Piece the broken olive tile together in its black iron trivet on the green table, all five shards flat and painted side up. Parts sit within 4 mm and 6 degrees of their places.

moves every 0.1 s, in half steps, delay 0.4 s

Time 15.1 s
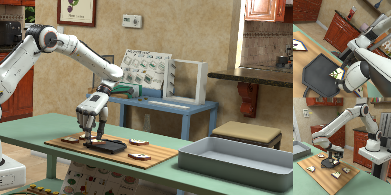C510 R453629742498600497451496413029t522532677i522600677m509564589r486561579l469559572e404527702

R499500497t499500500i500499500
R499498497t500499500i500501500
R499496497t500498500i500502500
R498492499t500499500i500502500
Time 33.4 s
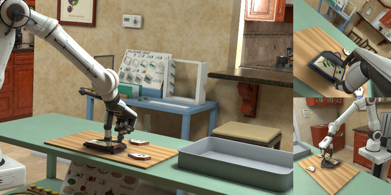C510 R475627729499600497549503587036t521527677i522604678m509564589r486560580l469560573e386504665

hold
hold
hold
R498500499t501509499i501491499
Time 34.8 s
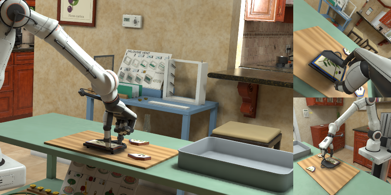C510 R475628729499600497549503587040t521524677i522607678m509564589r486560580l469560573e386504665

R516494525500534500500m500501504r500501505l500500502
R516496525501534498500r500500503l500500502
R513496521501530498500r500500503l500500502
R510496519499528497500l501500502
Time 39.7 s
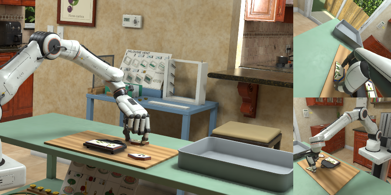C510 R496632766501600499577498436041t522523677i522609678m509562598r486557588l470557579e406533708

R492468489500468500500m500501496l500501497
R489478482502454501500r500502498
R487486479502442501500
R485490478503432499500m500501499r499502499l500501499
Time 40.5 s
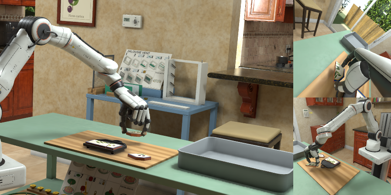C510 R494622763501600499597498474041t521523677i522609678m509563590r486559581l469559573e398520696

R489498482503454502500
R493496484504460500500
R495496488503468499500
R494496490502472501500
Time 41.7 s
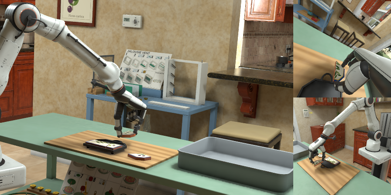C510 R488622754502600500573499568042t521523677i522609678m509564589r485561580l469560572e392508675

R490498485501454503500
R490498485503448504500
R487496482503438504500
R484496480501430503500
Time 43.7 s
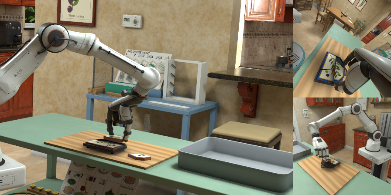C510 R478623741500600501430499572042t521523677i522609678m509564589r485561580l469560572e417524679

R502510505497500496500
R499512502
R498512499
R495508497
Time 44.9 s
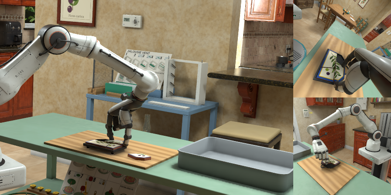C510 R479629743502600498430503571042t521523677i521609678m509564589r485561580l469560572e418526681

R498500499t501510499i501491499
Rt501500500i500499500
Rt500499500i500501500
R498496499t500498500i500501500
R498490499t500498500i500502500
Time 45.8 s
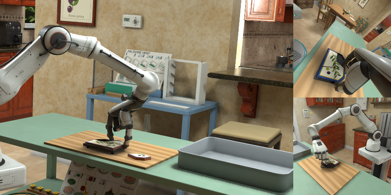C510 R479629742502600498430503571045t521522677i521611678m509564589r485561580l469560572e419526681

R507484488500520500500m500500508r500499507l501498507
R515490477502534501500m500500506r500499505l501498506
R522492469502546501500r500500503l500500504
R528494458503558499500r500500503l500500502
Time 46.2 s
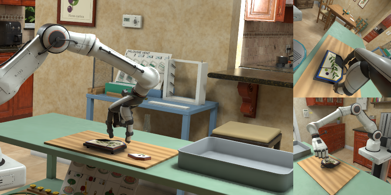C510 R479624742503600498430503571053t521515677i521617678m509562597r486558584l469558576e417525681

R533496454503568499500m500500501r500500503l501500502
R534498452503572499500
R532498451504572497500l501499501
R532498451505572496500
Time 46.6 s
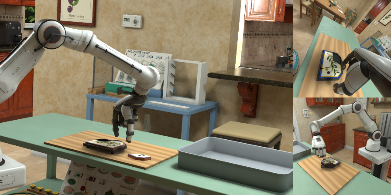C510 R483622737501600498453502588052t521515677i521617678m509561604r486557591l469557582e415521676

R533498450503572495500
R532500451500572496500
R531502453500570496500
R529504457500564496500
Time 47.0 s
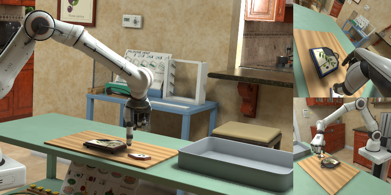C510 R491622727499600500506500600052t521515677i521617678m509561605r486557593l470556584e407514668

R522506464500552496500
R516506475498538495500
R510504483498526495500
R505500491497512496500
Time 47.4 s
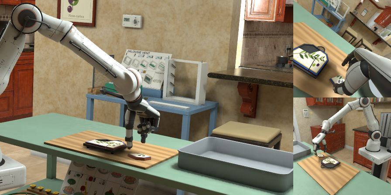C510 R499623717500600502556498583052t521515677i521617678m509561605r486557593l470556584e398508663

hold
hold
hold
hold
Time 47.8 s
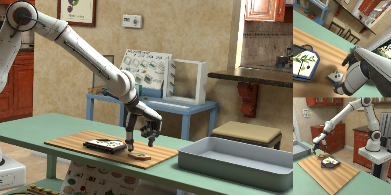C510 R502624712502600503575497566052t521515677i521617678m509561605r486557593l470556584e394507662

hold
R497500501
hold
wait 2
R498508495t500505500i500495500
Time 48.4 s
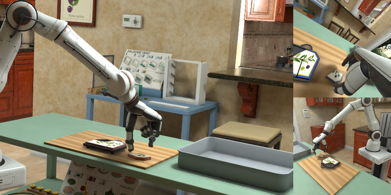C510 R502624712503600502575497566052t521515677i521617678m509561605r486557593l470556584e394507663

R498520492500502500500
R496528491t500505500i500495500
R498526492t500504500i500495500
R498524495t500504500
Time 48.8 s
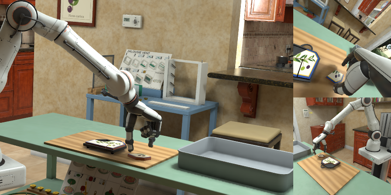C510 R502624713503600502575497566052t521516677i521617678m509561605r486557593l470556584e394507663

R499520497t500504500i500497500
R498514499i500497500
R498506499t501508499i501491499m500500497r500501497l500500498
Rt500501500i500499500m500501500r500501500l500500501
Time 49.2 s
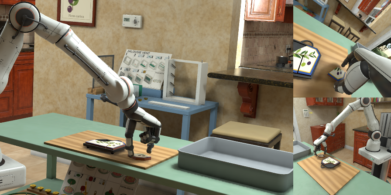C510 R502630711503600502576497565043t521522677i521610678m509561605r486557593l470556584e396508663

R497502501500500500500i500502500r500500501l500500501
hold
hold
Rt500503500i500497500
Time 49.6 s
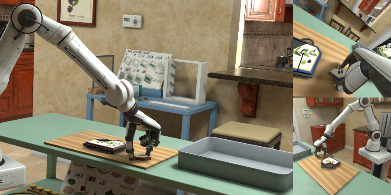C510 R502633711503600501576497565036t522526677i522604678m509561604r486557592l470556583e398508663

R498500499t500505500i500491500
Ri500490500
Rt500505500i500495500
hold
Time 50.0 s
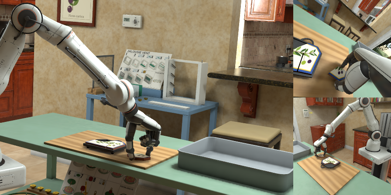C510 R502633711502600501576498565038t521526677i522607678m509562605r486557594l469555585e398508663

Rt501510498i501492498m500499498r500501497l501500497
R499494502t501517497i502485497m500499495r500500496l501501496
R499488502t501519496i502483496r500500496
R500476500t501519497i502482496m500500495r500500496l501501496
R498468499m500500496r500500496
R495464502500508500500m500500496r500500496l501501497
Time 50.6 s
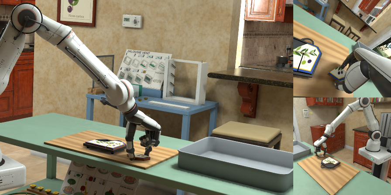C510 R502633711502600501576498565032t521528677i522600678m509562605r486557593l470555584e398508663

R492466507500516500500m500500496r500501496l500501497
R490474510500520500500m500500496r500501496l500501497
R487486511500522500500m500500496r499501496l500501497
R487492511498522499500m500501496r499501496l500501497
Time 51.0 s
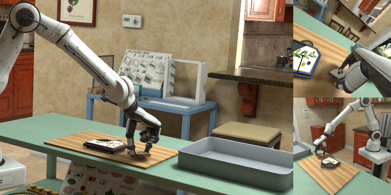C510 R502628711503600501576497565030t521530677i522600678m509562598r486557588l470557579e396507663

R487492511498522499500
R490492510500522500500m500502498r500502498l500501498
R490494510499520502500
R487496511499520502500
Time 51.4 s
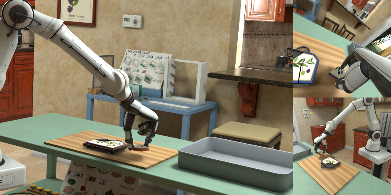C510 R500623713502600501585497553030t521530677i522600678m509562593r486558583l470558575e390505663

R488496509498520499500m500501499r499502499
R489496508498520499500
R490496510500522500500
R489498512500526500500
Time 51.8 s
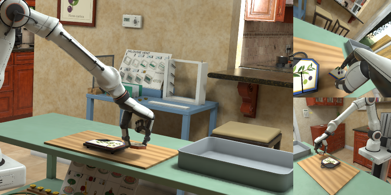C510 R498622715502600501592498539031t521530677i522600678m509564590r486559580l469559573e387504664

R485498515500532500500
R481498517498536499500
R480498519498540499500
R477498524497550501500
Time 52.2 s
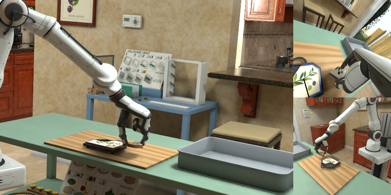C510 R496622717502600500597498526031t521530677i522600678m509565589r485561579l469560572e384504665

R472498530499562502500
R468498533500566500500
R466500532497566501500
R468502533496566503500
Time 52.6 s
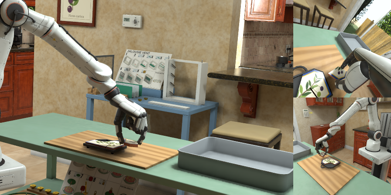C510 R492622721503600500600497497031t521530677i522600678m509565589r485561579l469560572e384504668

R467502534498568503500
R466502532499566502500
R466502532499566502500
R465502533500566504500
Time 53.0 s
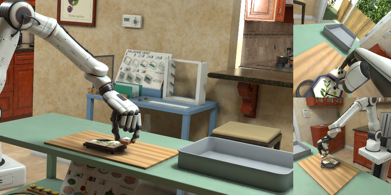C510 R486621728504600500587497451031t521530677i522600678m509565589r485561579l469560572e387507678

R468500533500566504500
R466500532501566503500
R466502532501566503500
R466504532503566504500
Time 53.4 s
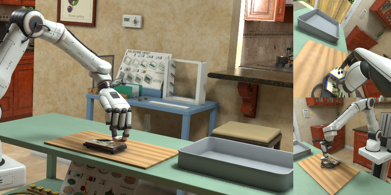C510 R479621735504600498552496414031t521530677i522600678m509565589r485561579l469560572e394515691

R469506531503564504500
R471506527503558504500
R476506523503550504500
R482506515503536504500
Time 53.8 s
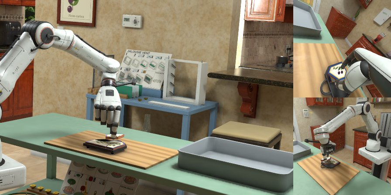C510 R472621742503600497503497400031t521530677i522600678m509565589r485561579l469560572e401525702

R487504511503524504500
R493502505
hold
hold
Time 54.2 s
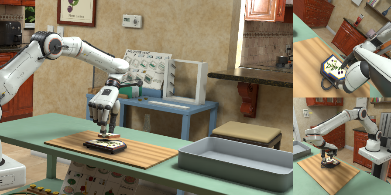C510 R466622748502600497460498408031t521530677i522600678m509565589r485561579l469560572e408534707

R499498497502500501500
hold
R497498501497500501500
R493498508491500504500
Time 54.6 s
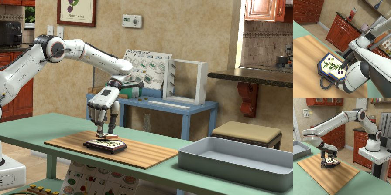C510 R464623750500600497451497413031t521530677i522600678m509565589r485561579l469560572e410536708

R490502513490502506500t502518496
R494508510494502503500
R495512504496500503500
R497512501497500501500
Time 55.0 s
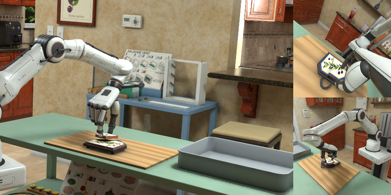C510 R464623750500600497451497413031t521530677i522600678m509565589r485561579l469560572e410537708

R499510497
R499508497
R499506497
R499504497
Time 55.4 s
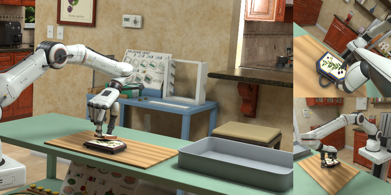C510 R462625752496600491450490414031t522530676i522600678m509565589r485561579l469560572e412543712

R499502497
hold
R499500497
hold
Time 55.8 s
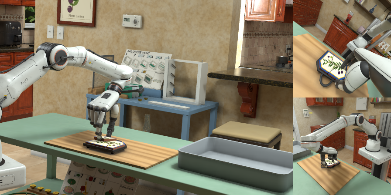C510 R462627752497599490450490414031t522530676i522600678m509565589r485561579l469560572e412544712

hold
Rt501509499i501491499
Rt500501500i500500501
Rt500499500i500501500
Rt500499500i500502500
Rt500498499i500502499
Rt500498500i500503500
